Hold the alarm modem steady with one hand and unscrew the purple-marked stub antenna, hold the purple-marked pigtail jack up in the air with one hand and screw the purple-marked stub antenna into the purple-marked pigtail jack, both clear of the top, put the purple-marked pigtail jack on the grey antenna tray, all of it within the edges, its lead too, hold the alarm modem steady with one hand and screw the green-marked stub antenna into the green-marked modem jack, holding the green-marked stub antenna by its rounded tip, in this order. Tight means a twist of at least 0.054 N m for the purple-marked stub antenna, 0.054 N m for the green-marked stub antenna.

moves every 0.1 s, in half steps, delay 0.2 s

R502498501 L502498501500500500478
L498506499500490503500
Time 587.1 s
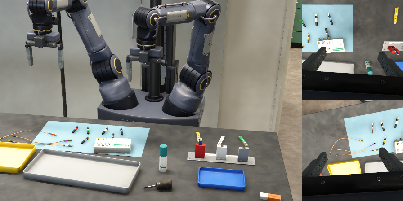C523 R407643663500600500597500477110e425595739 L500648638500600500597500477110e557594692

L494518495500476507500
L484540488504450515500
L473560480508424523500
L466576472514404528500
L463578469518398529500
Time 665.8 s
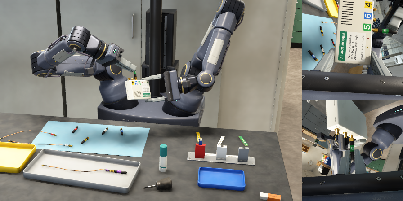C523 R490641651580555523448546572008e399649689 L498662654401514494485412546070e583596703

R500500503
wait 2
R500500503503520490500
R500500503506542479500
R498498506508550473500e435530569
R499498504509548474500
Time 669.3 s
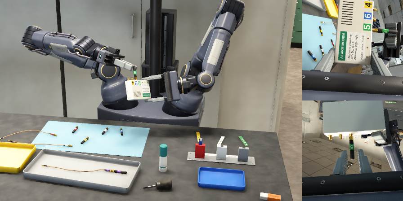C523 R489640652581521445547534581022e384630737 L498662654401513494486412545070e583596702

R502498501527520548500
R502500501527518550500
R503500502524514551500
R502500501518508549500
R500496503510496540500
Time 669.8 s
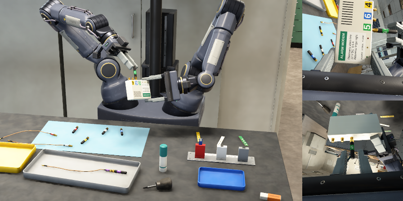C523 R489640652554563444546535582022e411602745 L498662654401513494486412545070e583596702

R500496503503486535500
R500500503502482534500e490508437
R500502500503484535500e482518421
R500500500498470546500
R502500501490446560500
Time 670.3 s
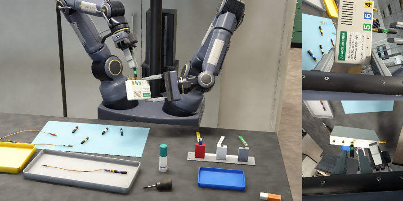C523 R490640652531582452525542587022e418599735 L498662654401513494486412545070e583596702

R500500503483424565500e501516436
R500500503482412557500
R499498502483410550500
R500498503484408548500e484520465
R500498503484406548500
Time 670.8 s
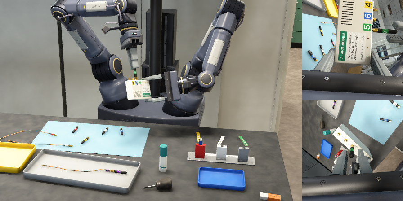C523 R490640652515588455451547574022e417603721 L498662654401513494486412545070e583596702

R500500503484408548500
R500500503484408548500e488526463
R500498503484408548500
R500498500482410547500e490530460
R499500502485414544500e491534456
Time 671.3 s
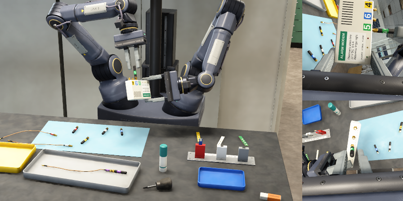C523 R490640652515588455401517501022e413609711 L498662654401513494486412545070e583596702

R500500503488430536500
R502498501491452526500
R500498503495474514500
R500500503498490506500
hold
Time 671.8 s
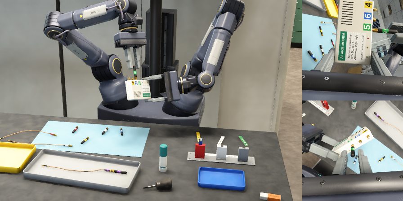C523 R490640652515588454420484443022e412615704 L498662654401513494486412545070e583596702

hold
R499498502500500500478
hold
hold
hold
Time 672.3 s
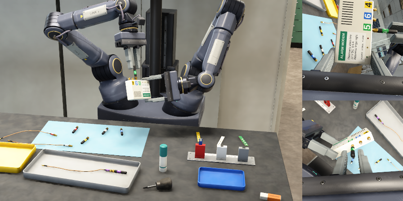C523 R490640652515588454421482441016e412615704 L498662654401513494486412545070e583596702

hold
R500498503504526485500e500498503
R500498503512568464500
R500498503516594449500
R502498504517602448500e507474538
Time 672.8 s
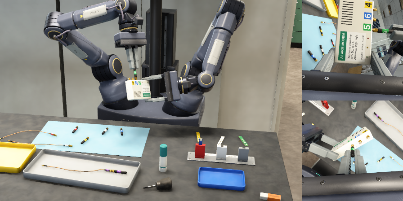C523 R490640652515588454408495460008e412613706 L498662654401513494486412545070e583596702

R500498503518604446500
R502498501518604446500
R500498503517602448500e511474536
R500498503515602446500
R500498503515602446500
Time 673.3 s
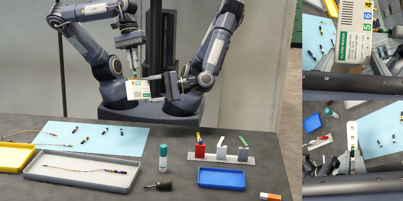C523 R490640652515588454424539552008e415606716 L498662654401513494486412545070e583596702

R500498503518604446500
R500498503518602446500e517482528
R500498500518602446500
R499498502517604445500
R500498503517604445500
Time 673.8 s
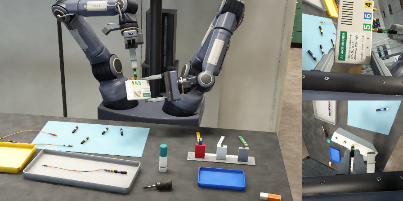C523 R490640652515588455519542588008e419600725 L498662654401513494485412545070e583596702

R500498503517602448500
R499498502518602446500e512490514
R499498502517604445500
R498498503517604445500
R499498504518602446500
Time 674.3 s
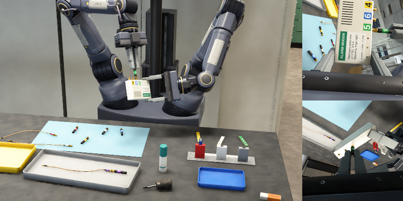C523 R490640652515588454595501532008e424597731 L498662654401513494485412546070e583596702

R500498503518604446500
R500498503517604445500
R500500503517604445500
R499500504517604445500e504498505
R500498503518602446500
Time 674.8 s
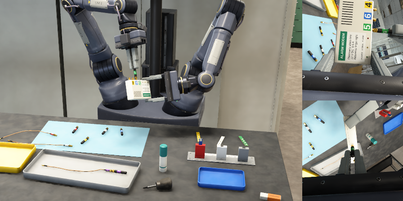C523 R490640652515588454570458442008e427595735 L498662654401513494486412546070e583596702

R500498503518600446500
R500498503517602445500
R501498506517604445500
R500498503517604445500
R500498503512576461500
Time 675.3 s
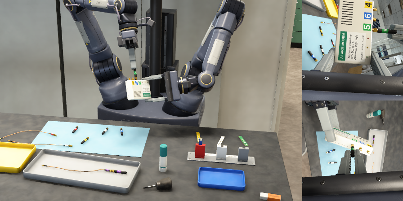C523 R490640652515588454470460413008e428594736 L498662654401513494486412546070e583596702

R500498503504536481500
hold
hold
R500498503500500500510
hold
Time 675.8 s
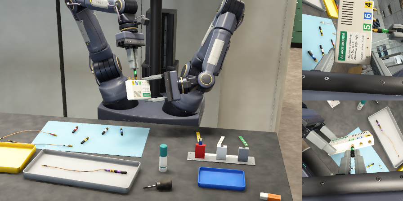C523 R490640652514588454436473428008e429594737 L498662654401513494486412546070e583596702

hold
hold
hold
hold
hold
hold
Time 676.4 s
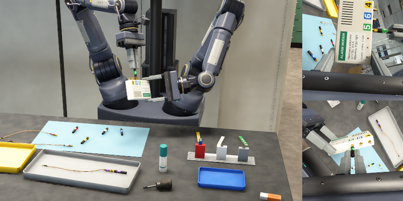C523 R490640652514588454436473428015e429594737 L498662654401513494486412545070e583596702

hold
R499498502495472514500
R499498502488430536500
R499500502483402550500
R499500502482394554500
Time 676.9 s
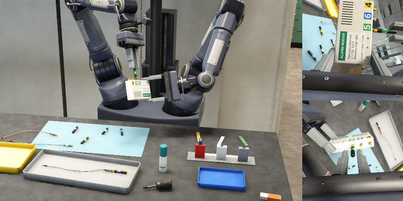C523 R490640652515588454459463417018e429594737 L498662654401513494486412545070e583596702

R499498502482394557500e490506487
R502498501481392558500
R502498501481394556500
R500498503481392556500
R500498503483394555500
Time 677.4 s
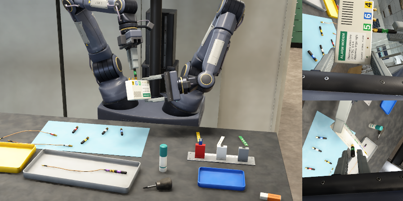C523 R490640652515588454562456436018e427595735 L498662654401513494486412545070e583596702

R500500503483396555500e488508483
R500500503481394556500
R500500503481394556500
R500498503482392557500
R500498503482392557500e484512478
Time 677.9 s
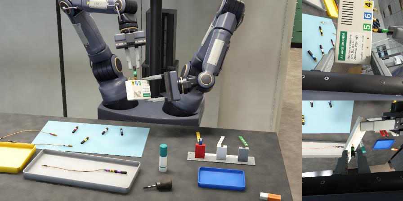C523 R490640652515587454596498527018e424596732 L498662654401513494486412545070e583596702

R500500503481394556500
R499500502481394556500
R500498503481394556500e482516471
R500498503483394555500
R499500502482392557500
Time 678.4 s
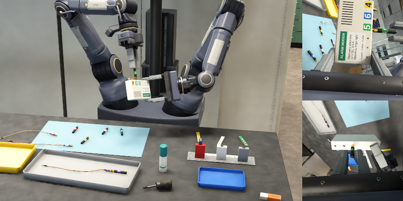C523 R490640652515587454522542588018e420600726 L498662654401513494486412545070e583596702

R499500502481396556500e481522466
R499500504481394556500
R500498503482396554500
R500498503481392556500e485528456
R500500503481394556500
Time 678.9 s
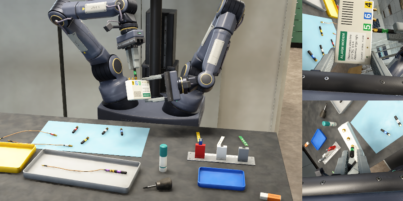C523 R490640652515588454423539550018e415606717 L498662654401513494486412545070e583596702

R499500502481394556500
R500498503481396556500e494530458
R500498503482394557500
R502500501483394555500
R500500503486420542500
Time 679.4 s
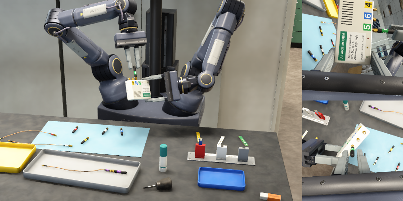C523 R490640652515588454411492456018e412614705 L498662654401513494486412545070e583596702

R500498503493464520500
hold
R499498502500500500500
R499500502
hold
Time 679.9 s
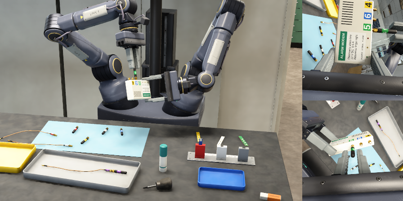C523 R490640652515588454435473429018e412616702 L498662654401513494486412545070e583596702

hold
R500498503500500500482
hold
hold
hold
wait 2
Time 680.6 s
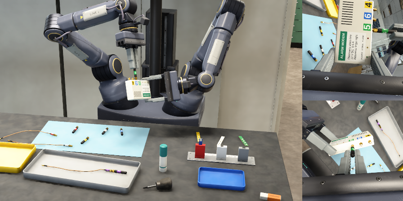C523 R490640652515588454435474429008e412616702 L498662654401513494486412545070e583596702

R500500503502510494500
R500500503508548476500e499492512
R500500503514584455500
R500500503517600448500
R500500503518606446500e507472538
R500498503518608443500
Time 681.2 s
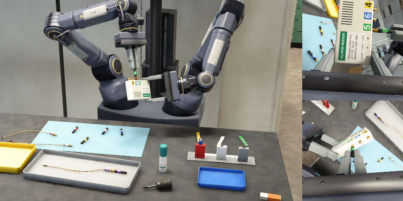C523 R490640652515588454408495461008e412612707 L498662654401513494486412545070e583596702

R500500503517606445500
R500500503518604446500e512474537
R502500504518604446500
R500500503518606443500
R502498504517604445500e515478534
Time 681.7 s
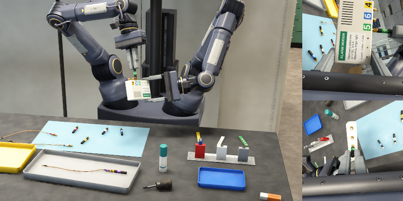C523 R490640652515588454427541554008e416605718 L498662654401513494485412545070e583596702

R500498503519606444500
R502500501519604444500
R502500501518604443500
R500500503517604445500
R500500503519606444500e514490518
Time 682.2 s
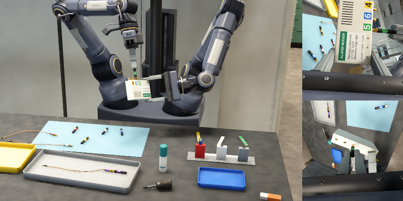C523 R490640652515588454526541587008e420599727 L498662654401513494485412545070e583596702

R500500503518604446500
R502500501519606444500
R500500503518606443500
R500500503518604443500
R500500503517604445500
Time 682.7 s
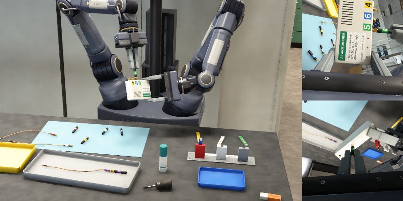C523 R490640652515588454597496523008e425596732 L498662654401513494486412545070e583596702

R500500503519606444500
R500500503518606443500e505498504
R500500503518604443500
R500500503518606443500
R502500501518606443500
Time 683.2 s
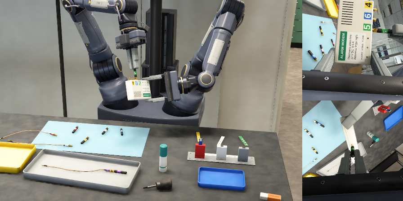C523 R490640652514588454561455434008e427595735 L498662654401513494486412546070e583596702

R502500501518608443500
R500500503517604445500
R500500503516596449500
R500500503510558467500
hold
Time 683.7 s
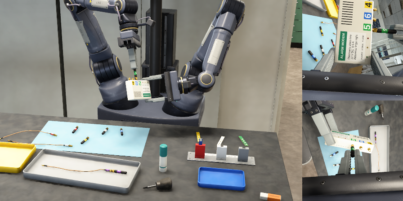C523 R490640652514588454458464417008e429594736 L498662654401513494486412546070e583596702

R500500503500502497500
hold
hold
R502500501500500500510
hold
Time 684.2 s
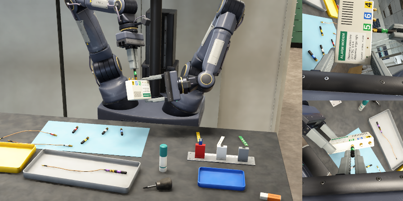C523 R490640652515588454441471425008e429594737 L498662654401513494485412546070e583596702

hold
hold
R499498504496490505500
R500498503492452524500
R499498502485414544500
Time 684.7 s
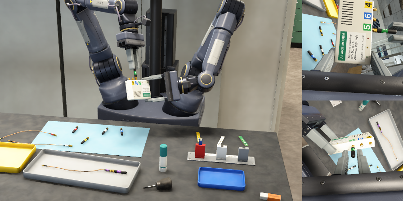C523 R490640652515588454443469423018e429594737 L498662654401513494486412545070e583596702

R499498502483400552500e490504490
R499498502481394556500
R499500502482396554500
R500500503481394556500
R500498503481394556500
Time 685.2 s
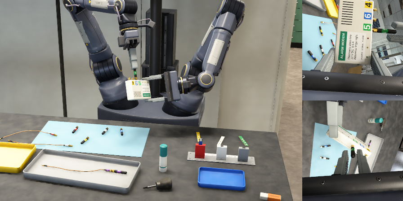C523 R490640652515588454538452421018e427595735 L498662654401513494486412545070e583596702

R500498503482394557500
R500500503483396555500e489508482
R500500500482396554500
R499498502482396554500
R500498503481394556500
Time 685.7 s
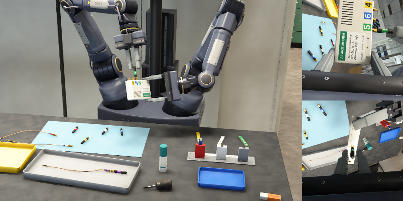C523 R490640652515588454599483501018e425596732 L498662654401513494486412545070e583596702

R500498503481396556500e486510479
R500500503481394556500
R499500502483394555500
R500500503482394557500
R500500503481394556500e481518468
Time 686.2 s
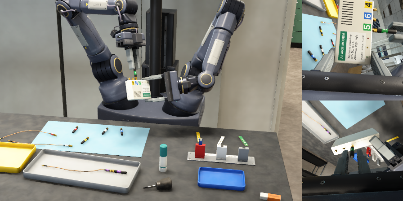C523 R490640652515588454550533580018e421598728 L498662654401513494486412545070e583596702

R500500503481396556500
R499498502482396554500
R500498503481394556500
R499500502481394556500e481528458
R499500502481394556500
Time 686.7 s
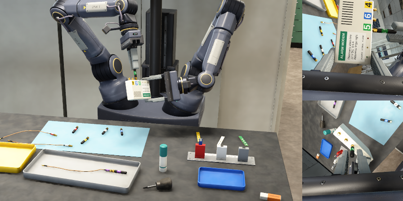C523 R490640652515588454447546571018e416603720 L498662654401513494486412545070e583596702

R500498500483394555500
R500498503482396557500
R500500503482396554500e491530458
R500500503482394554500
R500500500482394554500
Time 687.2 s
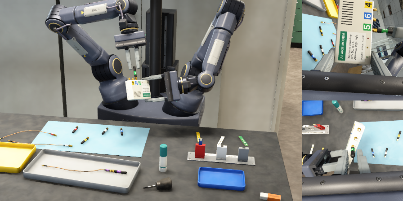C523 R490640652515588454402508484018e413611709 L498662654401513494486412545070e583596702

R500498503481404551500e498526463
R500498503489440532500
hold
R500500503
hold
